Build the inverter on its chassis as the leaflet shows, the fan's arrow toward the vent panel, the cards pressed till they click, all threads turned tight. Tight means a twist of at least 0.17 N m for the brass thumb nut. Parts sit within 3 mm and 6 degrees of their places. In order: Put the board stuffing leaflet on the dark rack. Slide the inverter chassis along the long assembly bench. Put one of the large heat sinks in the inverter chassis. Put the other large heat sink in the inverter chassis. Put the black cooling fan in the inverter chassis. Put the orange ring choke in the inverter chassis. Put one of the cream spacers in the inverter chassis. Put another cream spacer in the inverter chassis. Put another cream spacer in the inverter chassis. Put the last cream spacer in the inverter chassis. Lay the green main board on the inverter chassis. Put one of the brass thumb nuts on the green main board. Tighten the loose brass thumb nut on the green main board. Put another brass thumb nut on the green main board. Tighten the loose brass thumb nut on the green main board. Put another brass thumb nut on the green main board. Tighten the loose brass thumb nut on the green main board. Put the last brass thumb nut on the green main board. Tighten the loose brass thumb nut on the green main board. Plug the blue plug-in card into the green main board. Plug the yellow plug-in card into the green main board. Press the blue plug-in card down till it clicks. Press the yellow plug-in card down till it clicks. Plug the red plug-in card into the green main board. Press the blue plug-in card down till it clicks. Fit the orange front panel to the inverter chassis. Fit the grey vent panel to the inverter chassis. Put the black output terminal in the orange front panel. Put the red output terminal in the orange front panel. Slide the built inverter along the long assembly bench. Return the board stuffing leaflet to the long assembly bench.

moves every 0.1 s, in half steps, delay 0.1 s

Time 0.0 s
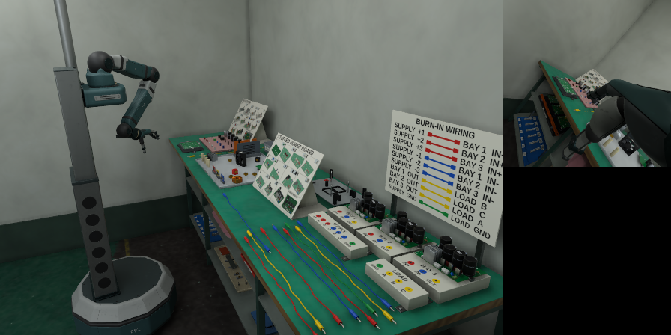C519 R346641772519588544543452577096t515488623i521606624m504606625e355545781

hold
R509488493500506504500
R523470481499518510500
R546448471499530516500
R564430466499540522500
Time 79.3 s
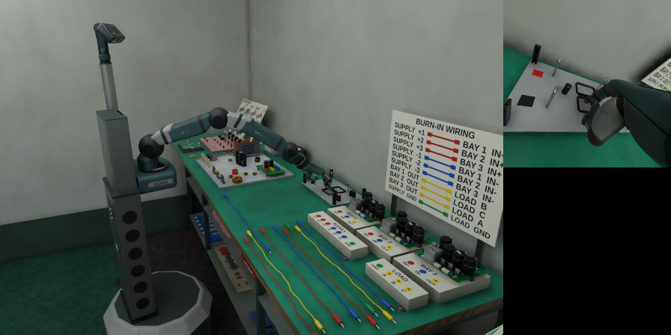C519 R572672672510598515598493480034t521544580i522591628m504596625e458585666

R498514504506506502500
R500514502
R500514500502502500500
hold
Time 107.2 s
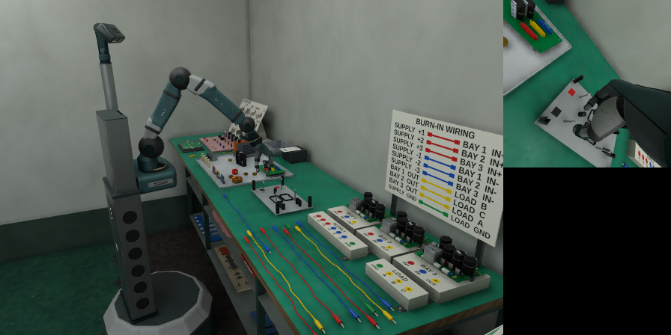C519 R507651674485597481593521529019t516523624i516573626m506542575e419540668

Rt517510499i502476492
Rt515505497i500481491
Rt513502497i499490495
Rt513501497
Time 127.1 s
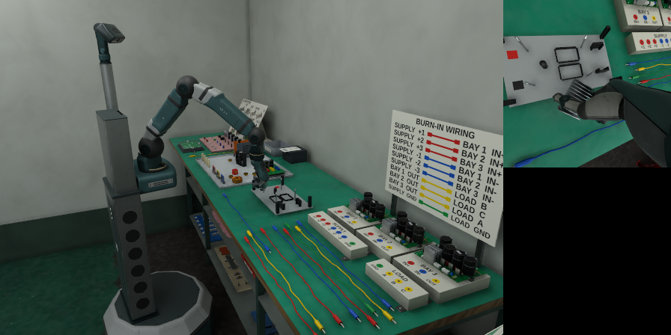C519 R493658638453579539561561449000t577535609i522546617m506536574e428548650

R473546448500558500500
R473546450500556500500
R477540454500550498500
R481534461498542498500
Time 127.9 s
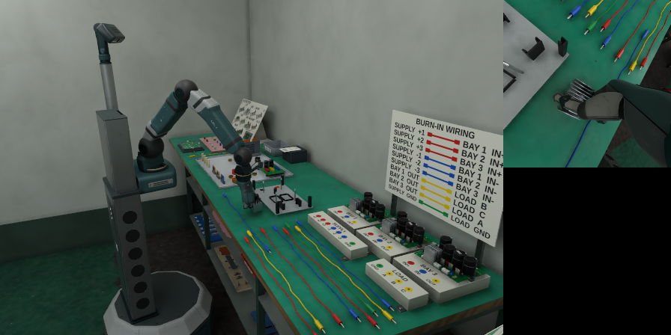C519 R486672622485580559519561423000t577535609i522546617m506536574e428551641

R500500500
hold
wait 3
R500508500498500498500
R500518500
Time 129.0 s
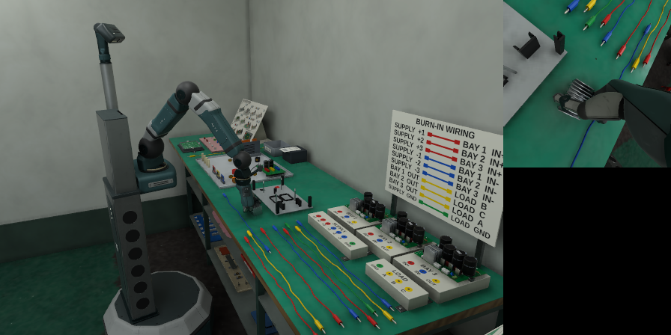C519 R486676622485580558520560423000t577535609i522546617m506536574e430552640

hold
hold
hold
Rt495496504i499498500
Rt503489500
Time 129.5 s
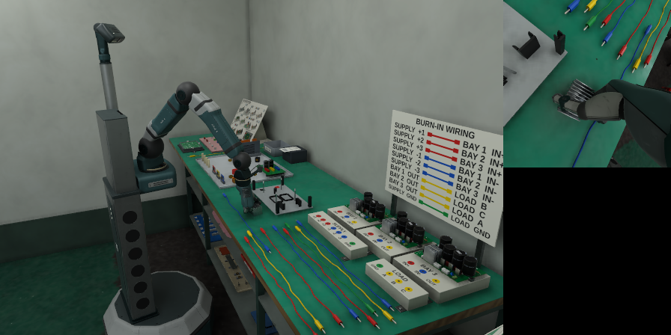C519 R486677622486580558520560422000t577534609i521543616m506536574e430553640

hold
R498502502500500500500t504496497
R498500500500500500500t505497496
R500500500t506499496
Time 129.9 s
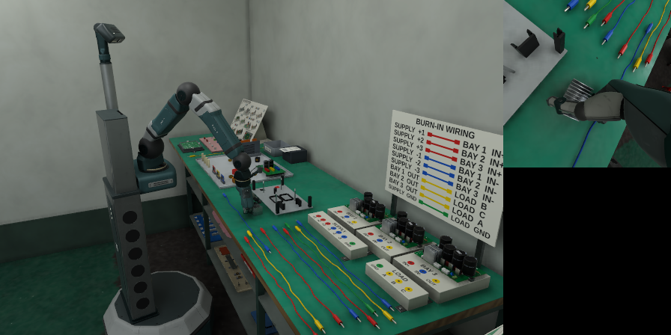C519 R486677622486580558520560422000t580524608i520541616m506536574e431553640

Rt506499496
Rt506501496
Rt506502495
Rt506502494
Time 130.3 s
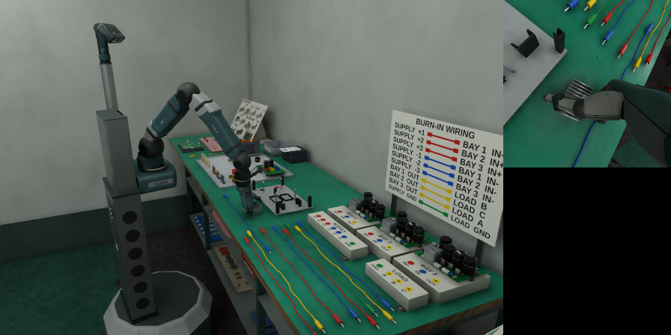C519 R486677622486580558520560422000t587523603i520541616m506536574e431553640

Rt506502494
Rt505502495
R498496500
R498476500
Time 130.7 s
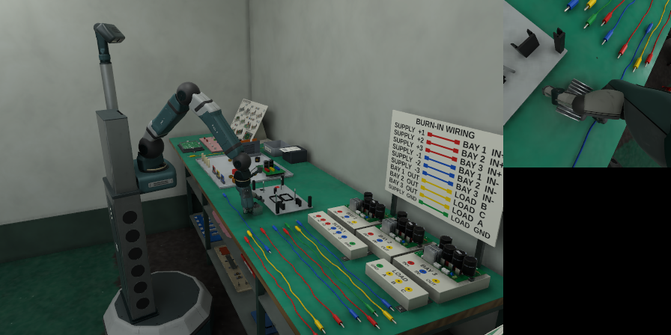C519 R486677622486580558520560422000t595526596i520541616m506536574e430553640

R496454500t500500499
R498434500
R498426500
R500438500
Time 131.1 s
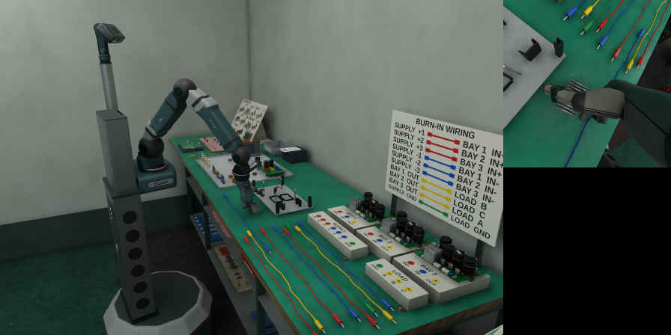C519 R485667622486580558520560422000t595527594i520541616m506536574e424547643

R500460500
R500482500
hold
hold
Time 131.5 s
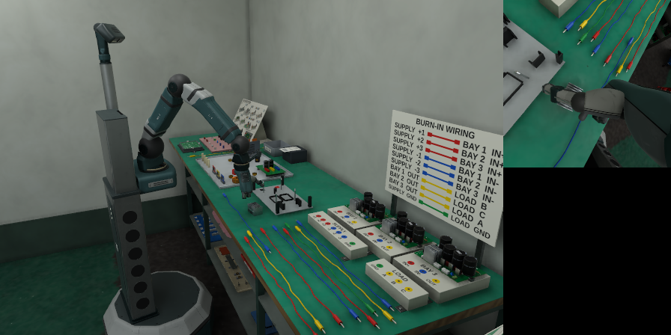C519 R485659622486580558520560422000t595527594i520541616m506536574e422545644

hold
Rt475487520i497541510m500505501
Rt441472530i498557510
Rt429464525i497552506m500505501
Rt448476511i496531497m500504500
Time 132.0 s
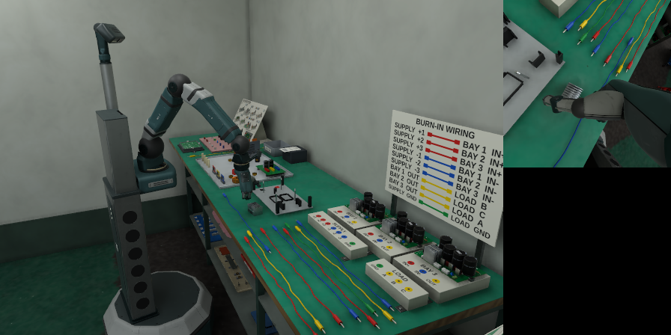C519 R485660622486580558520560422027t573514613i519574627m506539575e422545644

Rt474486500i497513496m500503499
Rt489495499
Rt492497499
hold
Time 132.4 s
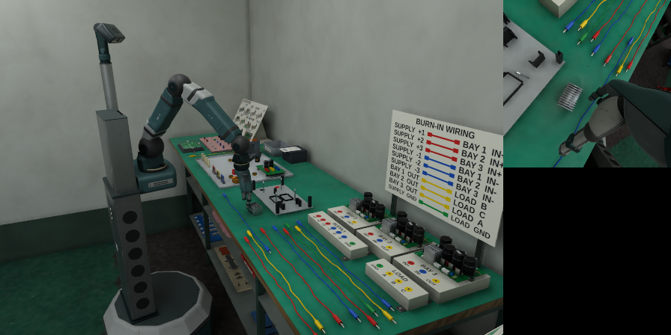C519 R485660622486580558520560422070t521489623i515604624m506543574e422545644

Rt497500500
Ri500500501
hold
hold
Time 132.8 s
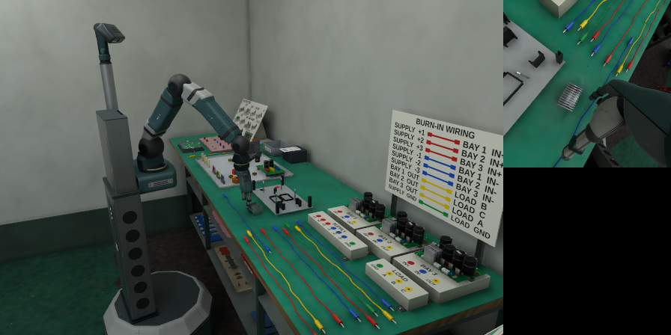C519 R485660622486580558520560422071t515488623i515606624m506543574e422545644

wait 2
Ri500501500
R500500500498500496500t500510501i500490501
R500500500493500486500t500511501i500488501
R500500500488500473500t500513501i500491501
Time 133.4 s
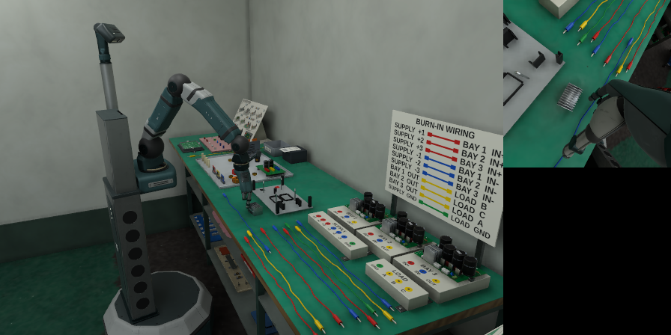C519 R486660622488581557521559422063t515493624i515600625m506543574e421545644

R500502500482498463500t500505500i500494500
R502506498479498457500t500503501i500495501
R502506498477498454500t500510501i500486501m500500498
R500506498477498454500t500505500i500496500m500501500
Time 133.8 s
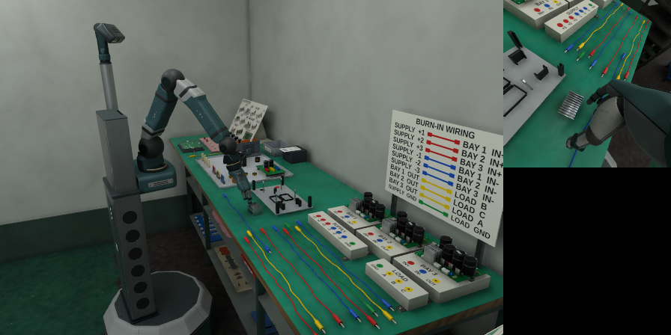C519 R487661621510589545535539415050t515501625i515590626m506543574e415540648

R500506498477498454500t500512500i500491500m500500498
R500506498477500456500t500496499i500507499m500500501
R502504498480500463500
R502504498486500471500
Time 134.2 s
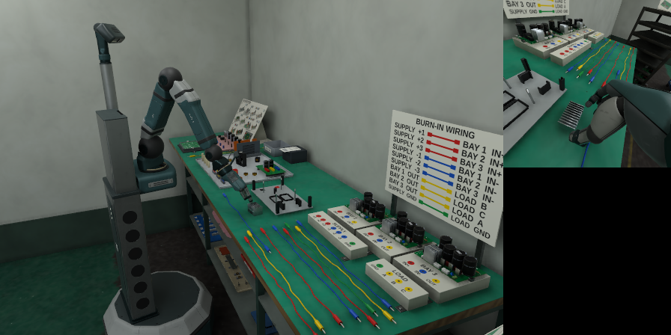C519 R488662620538587531545512411041t515508625i515586626m506543573e412538649

R502504500489500481500
R500502500493500489500
R500500500
R500500500498500498500
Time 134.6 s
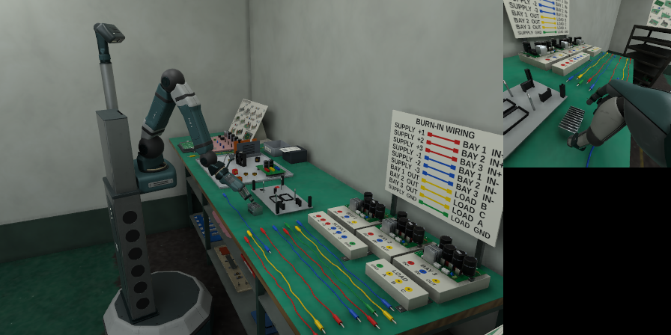C519 R488662620548584525546500411049t515503624i515591625m506543574e414540648

hold
hold
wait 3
R514512501
R526524500502498500500
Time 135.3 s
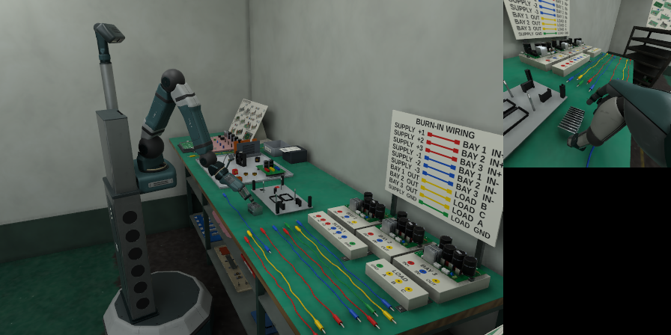C519 R489663620548584525546500411049t515503624i515591625m506543574e416541647

R526532500
R520530499500498500500
R510524501
R504518500
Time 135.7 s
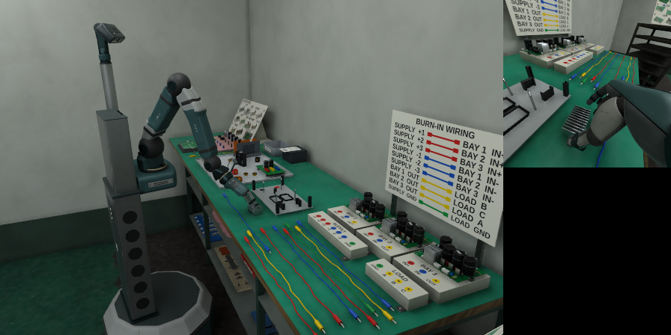C519 R494669620548584526547500412049t515503624i515591625m506543574e423545645

R500516500
R498516500
R500518500
R500516500
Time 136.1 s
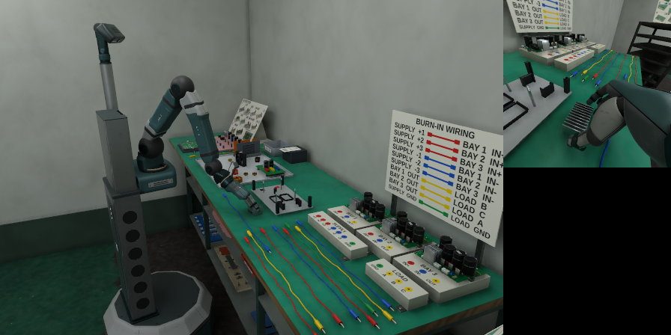C519 R494672620548584526547500412049t515503624i515591625m506543574e425547644

R500514500
R500512500
R500508500
hold
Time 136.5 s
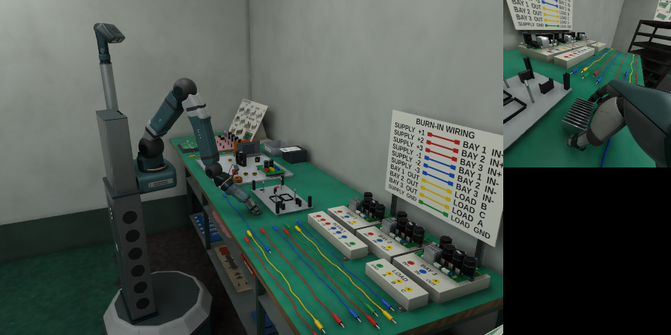C519 R494675620548584526547500412049t515503624i515591625m506543574e427549642

hold
hold
Rt500506500i500494500
hold
Ri500494500
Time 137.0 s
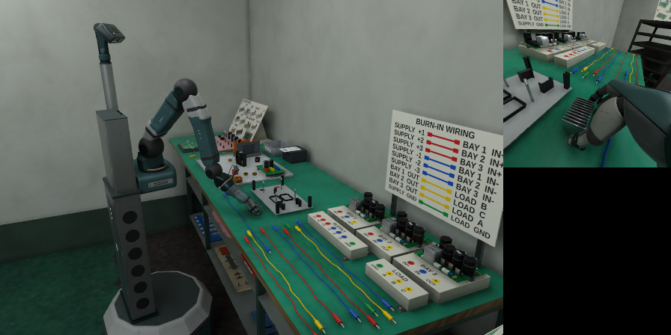C519 R494676620548584526547500412045t515505624i515588625m506543574e427550642

Rt500505500i500494500
Rt500504500i500494500
Rt500504500i500499500
Rt500504500i500495500
Rt501515499i501484499m500500498
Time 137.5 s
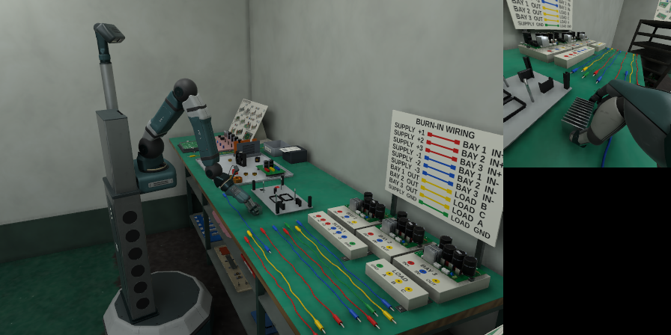C519 R494675620548584526547500412038t515510624i515583625m506543574e427550642

Rt502526496i503473495m500500497
Rt502529495i503471494
Rt502531494i503471494m500500497
Rm500500497
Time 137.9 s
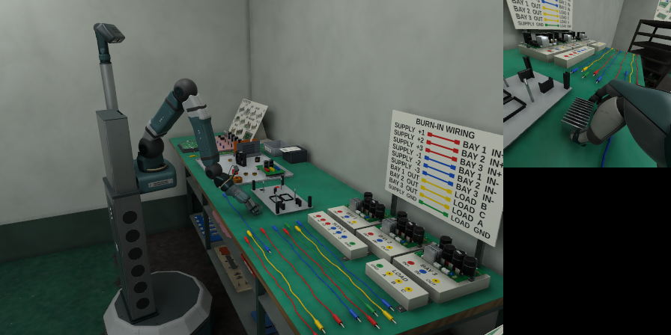C519 R494675620548584526547500412035t515512624i516580625m506544570e427550642

Rm500500497
Ri502470493m500500497
hold
R500490500m500500497
R500474498
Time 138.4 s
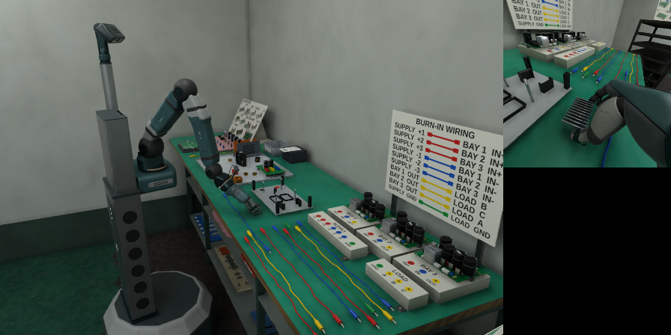C519 R494675620548584526547500412035t515512624i515581625m506544567e427549642

R500460498t503530494m501500497
R500454500
R500458502
R500470500m500501499
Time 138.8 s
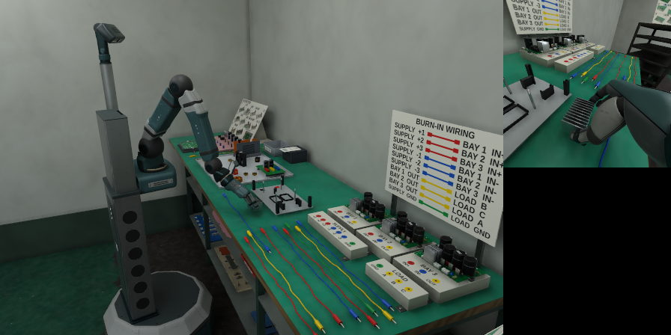C519 R494667620548584526547500412035t515512624i514580625m507544564e420544646

R500482500
hold
hold
hold
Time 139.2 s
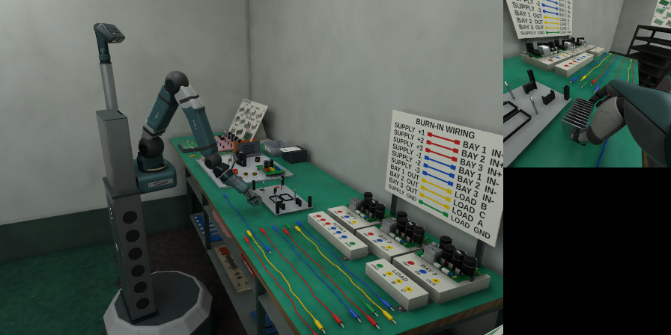C519 R494664620548584526547500412035t515512624i514580625m507544563e418542647

R502500500492492501500
R502500502482482505500
R504500504471472508500
R504498506465466510500
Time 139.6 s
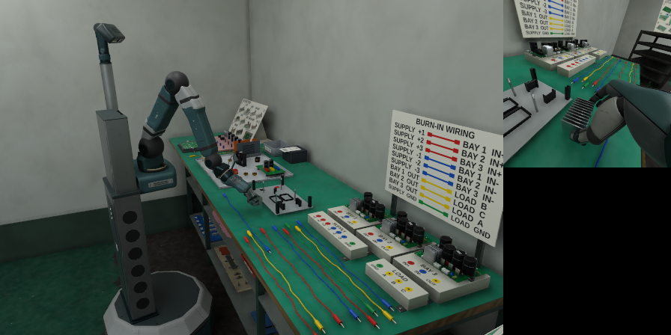C519 R494664620545586523553496415035t515512624i514580625m507545563e419542647

R504498506461464509500
R504500506459464509500
R506502506459464509500t501530494
R506502506459464509500
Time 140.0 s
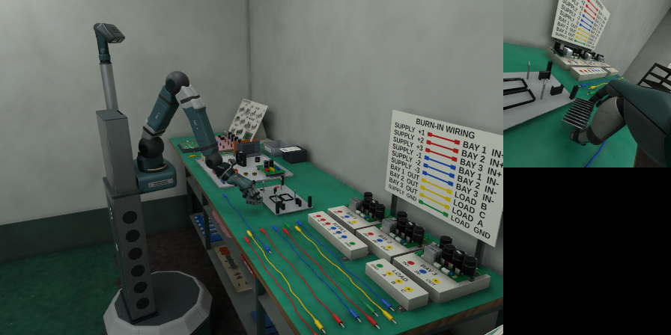C519 R494665620534594508573479435035t515512624i514580625m507545563e419543647

R503500508459464509500
R501502508459466509500
R503502508459466509500
R503504508459466511500
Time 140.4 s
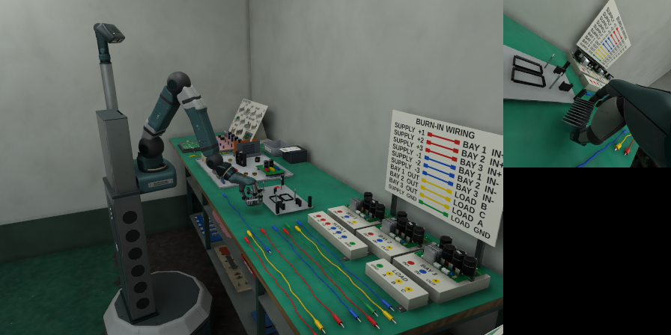C519 R495665621528595488588469464035t515512624i514580625m507545563e420543648

R501502508457466509500
R501502508457466509500
R501504508457468509500
R502506506455468509500
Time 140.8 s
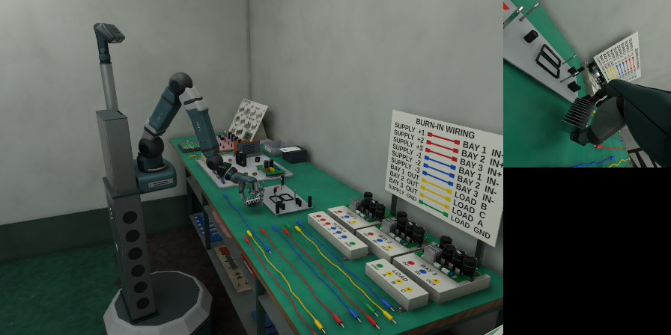C519 R495666621527590465595470496035t515512624i514580625m507545563e422544649

R500506506455468507500
R499506508455470507500
R501504508455470507500
R502504506455472507500
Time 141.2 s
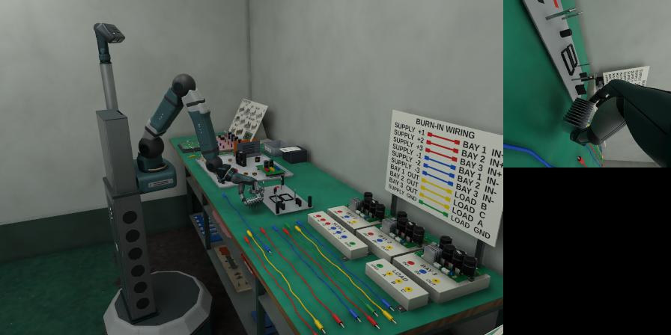C519 R495666622532577444594480526035t515512624i514580625m507545563e425546650

R500506504459476507500
R500504504466480506500
R500504502476486504500
R498502502484492503500
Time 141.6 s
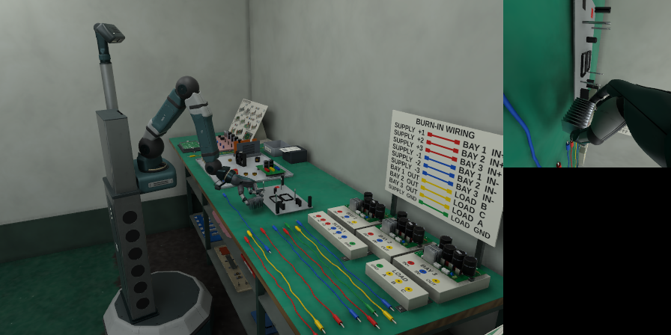C519 R496667622541558430587497548035t515512624i514580625m507545563e429549650

R500500500492496501500
hold
R500500500
hold
